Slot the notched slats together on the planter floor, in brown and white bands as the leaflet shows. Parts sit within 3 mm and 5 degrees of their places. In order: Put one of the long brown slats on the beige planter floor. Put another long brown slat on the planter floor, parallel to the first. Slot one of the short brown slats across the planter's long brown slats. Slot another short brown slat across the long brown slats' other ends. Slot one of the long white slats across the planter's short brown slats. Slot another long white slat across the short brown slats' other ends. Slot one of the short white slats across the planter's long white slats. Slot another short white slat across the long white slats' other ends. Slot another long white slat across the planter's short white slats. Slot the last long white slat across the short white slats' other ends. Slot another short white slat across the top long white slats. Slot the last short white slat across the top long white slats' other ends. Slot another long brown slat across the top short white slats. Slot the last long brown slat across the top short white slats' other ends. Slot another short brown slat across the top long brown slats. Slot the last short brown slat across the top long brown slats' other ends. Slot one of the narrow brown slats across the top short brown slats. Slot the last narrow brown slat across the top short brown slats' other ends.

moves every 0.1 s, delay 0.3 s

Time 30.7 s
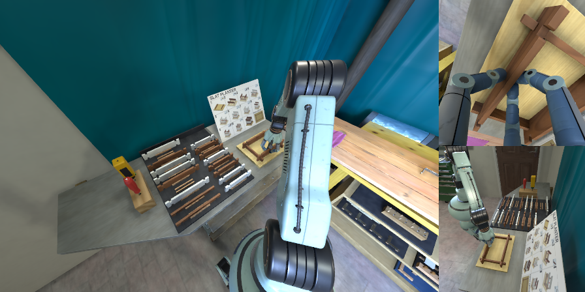C547 R572662391501600501438500579010t500484645i508507645m491507645e553539330 E464547

Ri500498499m500498499
hold
Rt500503499
hold
Ri499498500
hold
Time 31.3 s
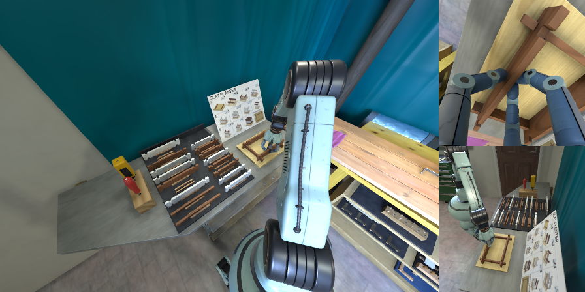C547 R572662391501600501438500579009t500484645i509507644m491507644e553539330 E464547

R500498500t500498499i508503501m492503501
R500492500t500495500i512505501m488505502
R500484499t500493501i515506502m486506502
R500473500i508504501m493504501
R498466499t500496502i503502501m498501501
R492468496t500498501i499500500
R483475492m501500500
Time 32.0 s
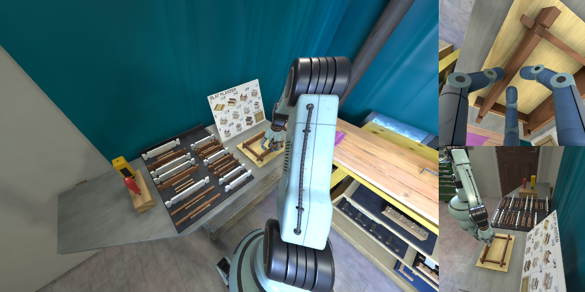C547 R572655391501600501438500579032t500478646i522512646m478512646e552535326 E464547

R469482487
R458489482
R454494479499501501500
R453498479
R454501479
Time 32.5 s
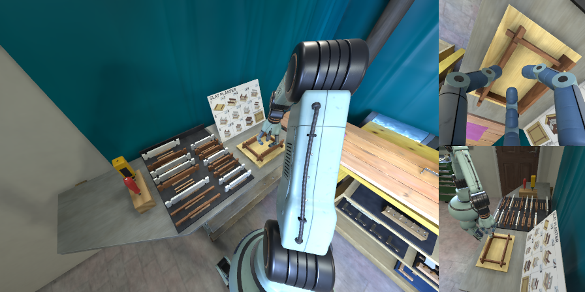C547 R559642385502600501439500579032t500476647i521512646m479512646e545526316 E464547

R453504479
R453506479
R453507479
R454509479499500501500
R457512481
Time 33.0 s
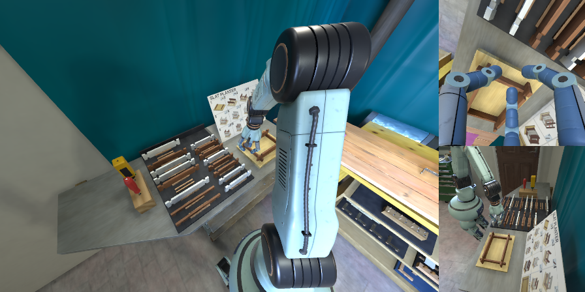C547 R533643373501600501439500579032t500476647i521512646m479512646e535521308 E464547

R461515483
R469517486
R482516492
R494512497
R499506500
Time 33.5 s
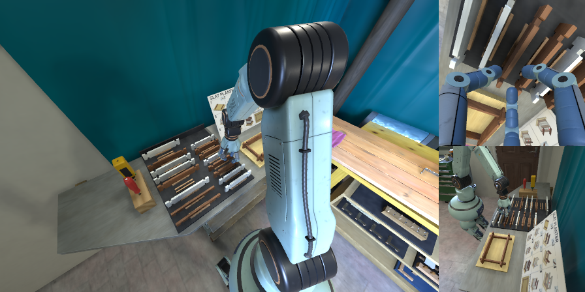C547 R511650362501600500439501580032t500476647i521512646m479512646e526522306 E464547

hold
hold
R501509500
R501518500t500504500i497498500m504498500
R500522501499500501500
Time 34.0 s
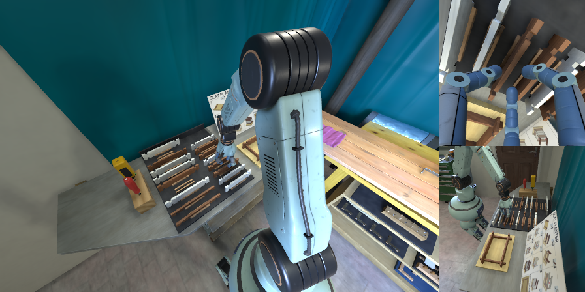C547 R510653362501600500439500579032t500476647i521512646m479512646e525523308 E464547

R500520501t500503499i496498499m504498499
R500512500500500500500t500511495i486492493m513492493
Rt500503499i497498499m503498499
Rt500507497i492496496m508495496
Rt500509496i492495495m509494495
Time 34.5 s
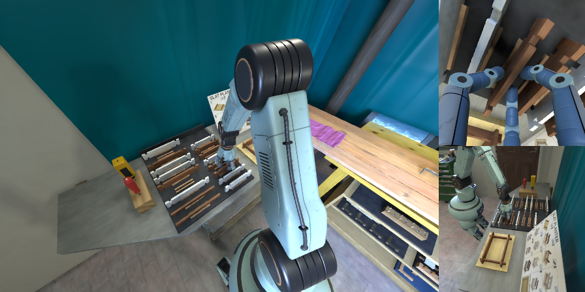C547 R510663362500600499439501579018t500482645i515508644m486509645e523528314 E464547

Rt500518490i480488486m520488485
Rt500524485i476485480m524484479
Ri480485483m521485482
Rt500525485i478484481m523484480
hold
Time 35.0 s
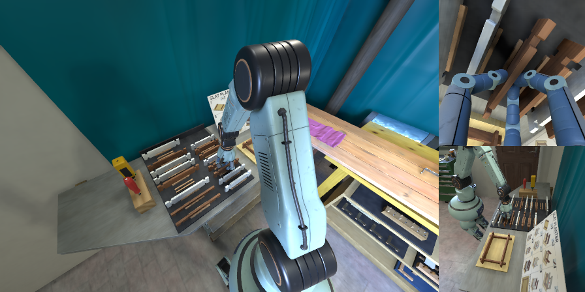C547 R510663362500600499439501579004t500486644i505506640m494506641e523528314 E464547

Ri478484480m523484479
R500499500
R500493500t500524484
R501486500
R504475502500502500500
R507467505500506500500
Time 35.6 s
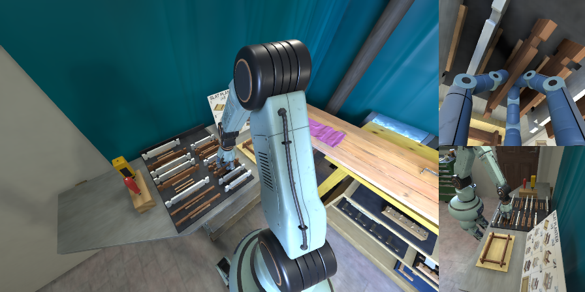C547 R510662361500600499439501579003t500487644i505506641m495506641e524527314 E464547

R516469511500512500500
R525474517500517500500
R529481522500518499500
R531486523500519499500
R532490523500519500500
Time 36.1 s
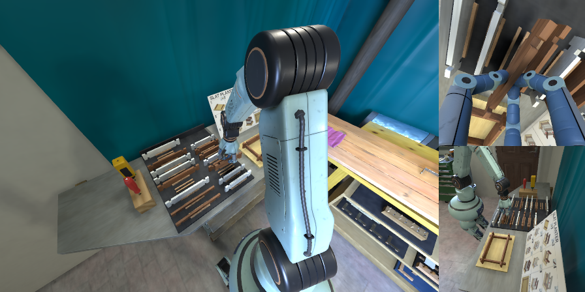C547 R515648365500600500450500587003t500487644i505506641m495506641e529521307 E464547

R533491524500519500500
R534493525500519499500
R534494525500519499500
R534496524500519500500
R534497525500519500500
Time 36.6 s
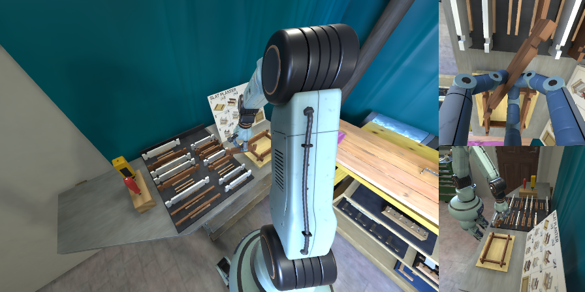C547 R532641379500600499485501599003t500487644i505506641m495506641e536524312 E464547

R533498524500519499500
R533499524500519499500
R534499524501519499500
R534500525501519499500
R533501524500518500500
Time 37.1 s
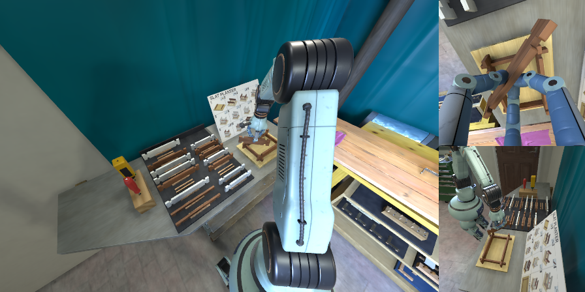C547 R551639392500600499521501598003t500487644i505506641m495506641e544530321 E464547

R534502525500518500500
R535502525501519499500
R534503524501519499500
R533505524501519500500
R531507523500518500500
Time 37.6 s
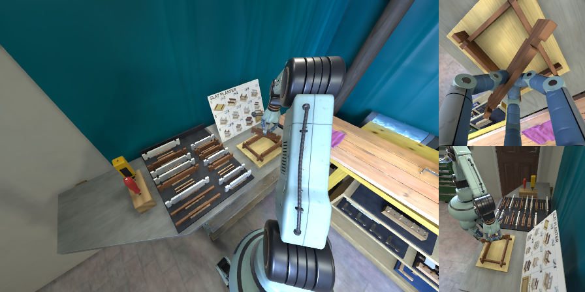C547 R570639407500600499555501584003t500487644i505506641m495506641e553540331 E464547

R523507518500514499500
R515507511501509499500
R506504505
hold
R500500500
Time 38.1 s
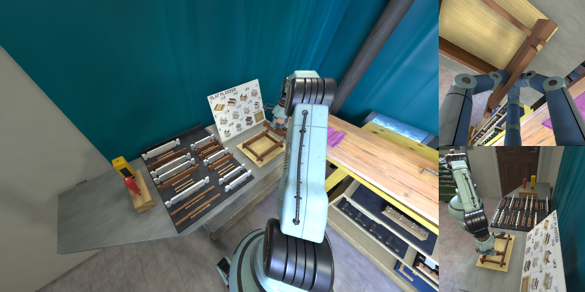C547 R585643418500600499578501563003t500487644i505506641m495506641e561553339 E464547

hold
hold
R500505500
R500511500500501500500
R500514500
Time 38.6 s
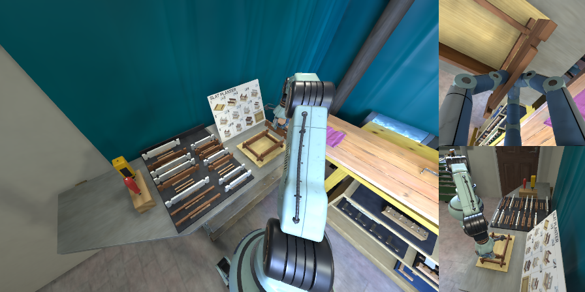C547 R586643419500600499579500561003t500487644i505506641m495506641e562554340 E464547

R500513501
R500509500
hold
hold
hold
